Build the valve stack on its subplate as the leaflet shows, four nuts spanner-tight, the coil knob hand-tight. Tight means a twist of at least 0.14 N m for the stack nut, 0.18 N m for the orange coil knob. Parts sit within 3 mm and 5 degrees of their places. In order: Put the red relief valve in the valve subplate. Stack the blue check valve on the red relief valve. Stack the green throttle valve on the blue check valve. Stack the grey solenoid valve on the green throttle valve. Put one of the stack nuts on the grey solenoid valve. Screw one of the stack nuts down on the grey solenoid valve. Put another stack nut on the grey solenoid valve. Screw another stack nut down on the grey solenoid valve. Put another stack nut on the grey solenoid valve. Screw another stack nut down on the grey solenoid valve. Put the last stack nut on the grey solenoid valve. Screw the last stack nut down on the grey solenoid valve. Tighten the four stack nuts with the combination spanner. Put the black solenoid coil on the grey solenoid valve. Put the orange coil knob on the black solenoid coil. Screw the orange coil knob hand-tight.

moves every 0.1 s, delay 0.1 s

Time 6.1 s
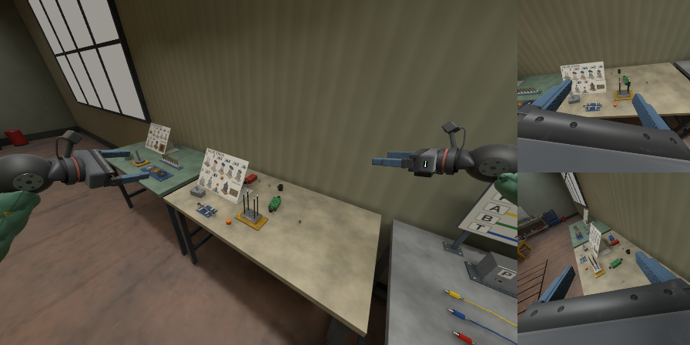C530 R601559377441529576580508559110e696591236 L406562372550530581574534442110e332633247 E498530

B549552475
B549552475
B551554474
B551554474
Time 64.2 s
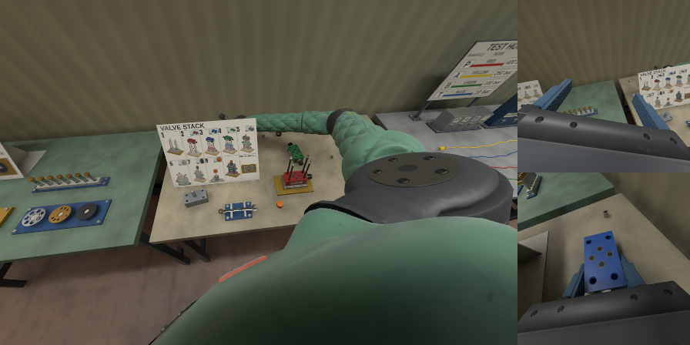C554 R434681443416554504505500600054e586607385 L343553299497530595594534492110e346624156 E465554

R505471500
R513455502
R523449502500499501500
R530445503
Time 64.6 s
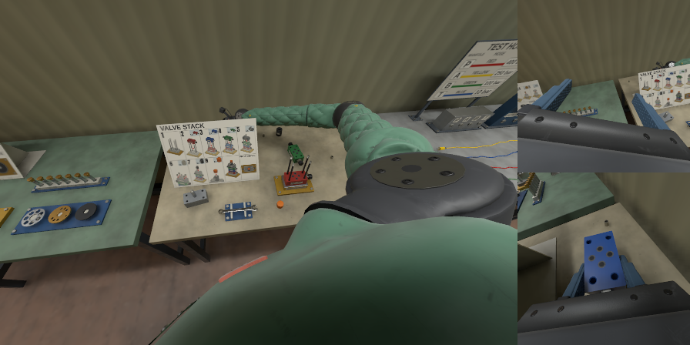C554 R439666443417555504505500600054e594598386 L343553299497530595594534492110e347624155 E465554

R534443503500499501500e529472499
R536441505
R536442505500499501500
R536442504
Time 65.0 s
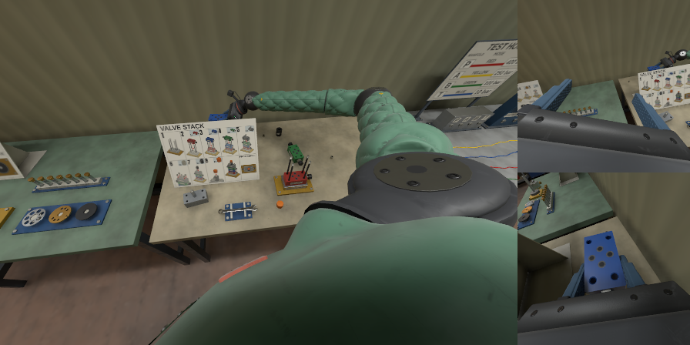C554 R452646445416555503504500600054e605588386 L343553299497530595594534492110e346624155 E465554

R536442504500499501500
R538441503500498501500
R539443501
R543446496
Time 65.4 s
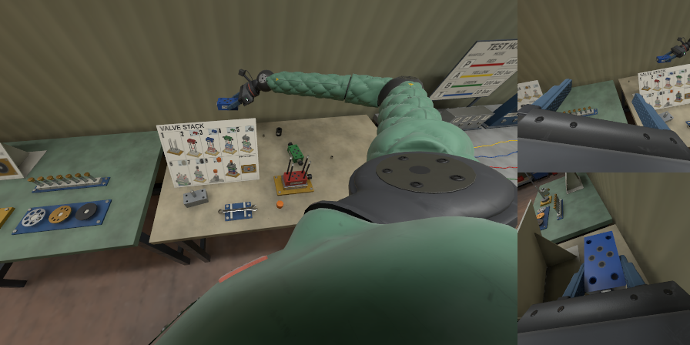C554 R467624446416555501502501600054e619577381 L343553299497530595594534492110e346624155 E465554

R547453490500498501500
R552461482e536475477
R555470475500498501500e540474471
R555480469500497500500e539475468
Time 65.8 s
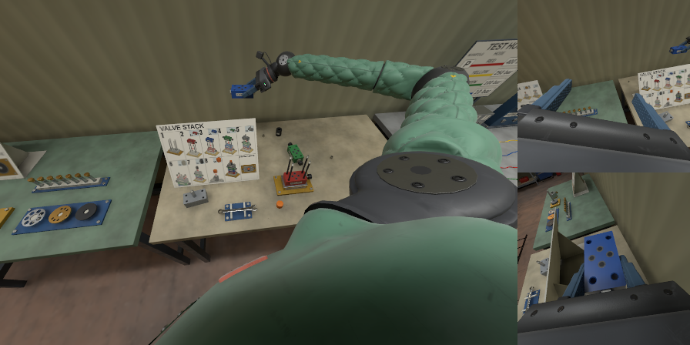C554 R490606440416554500500500600054e640562368 L343553299497530595594534492110e346624156 E465554

R555488465500497500500
R554493463500497501500
R553497462500497501500
R552500459
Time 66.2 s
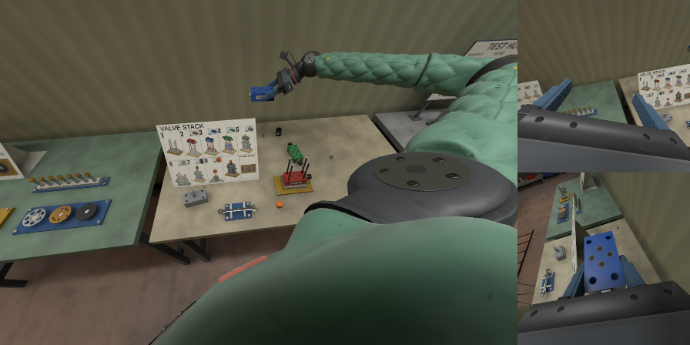C554 R510603427416554497496500600054e653553355 L343553299497530595594534492110e345624156 E465554

R548502456500498500500
R545507451500497500500e525472458
R540512449500497501500
R534517446500498501500
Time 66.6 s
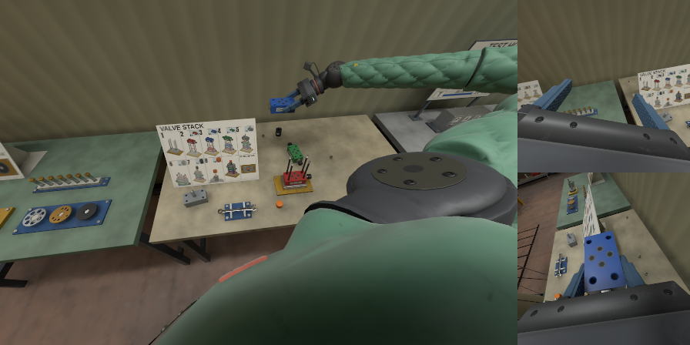C554 R531607406416554494493500600054e668536332 L342553299497530595594534492110e345624156 E465554

R528522444500498500500
R522525443499498500500
R517527443499498500500
R514527444500498501500
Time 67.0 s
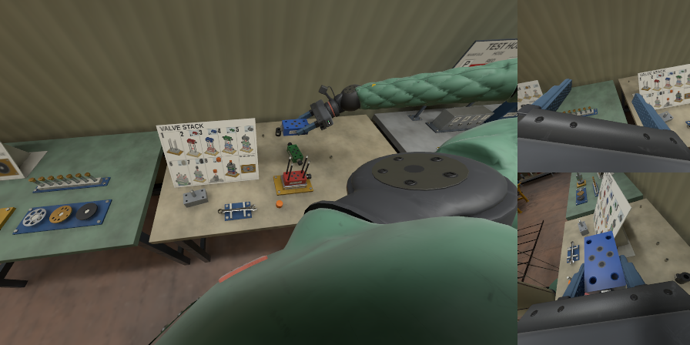C554 R541618383417555492491500600054e673528318 L342553300497530595594534492110e345624157 E465554

R512525448500498501500
R510518460
R506511472500499500500
R503503487500499500500
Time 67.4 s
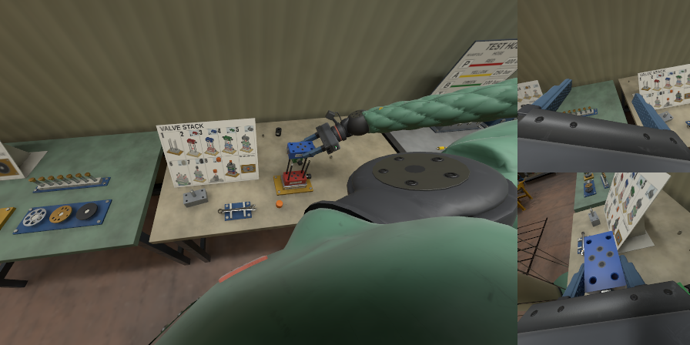C554 R545627367417554491489500599054e675526312 L342553300497530595594534492110e345624157 E465554

hold
R500498499
hold
hold
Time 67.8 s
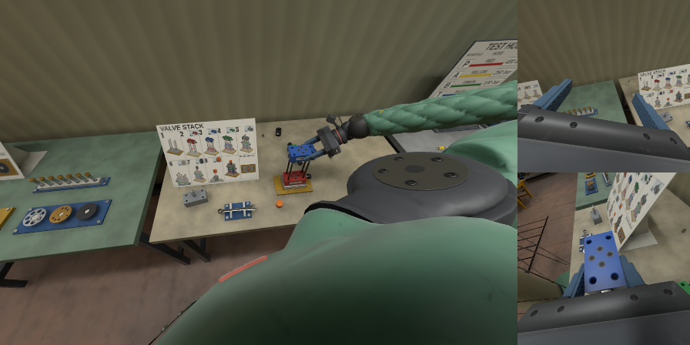C554 R545628365417555490488500599054e676526311 L342553300497530595594534492110e345624157 E465554

hold
R500496498500500501500
R499497498
R499497498
hold
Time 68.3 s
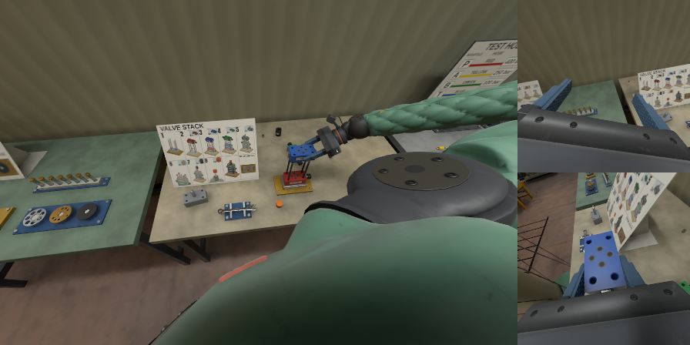C554 R545628365417554490488500599054e676526311 L342553300497530595594534492110e345624157 E465554

hold
hold
R501503498500500501500
R502509498
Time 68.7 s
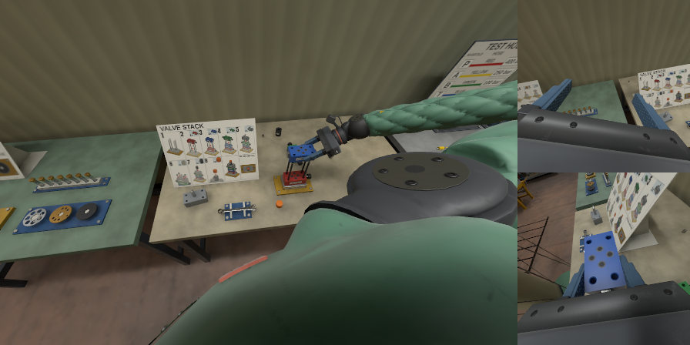C554 R545628365417554490488500599054e676526311 L342553300497530595594534492110e345624157 E465554

R501511499
R501509499500500501500
R500507499
R500505499
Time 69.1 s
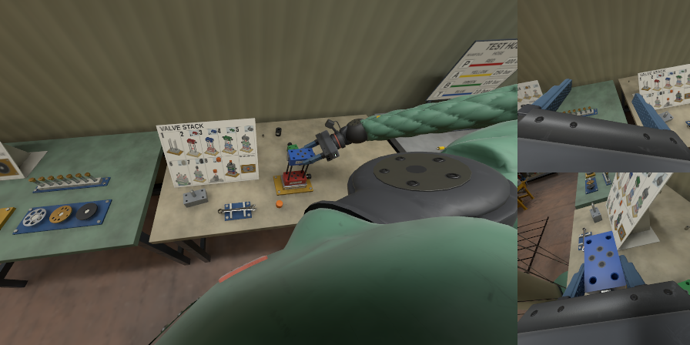C554 R545634365416553490488501599054e675529313 L342553300497530595594534492110e345624157 E465554

R500502499
hold
hold
hold
R500510498
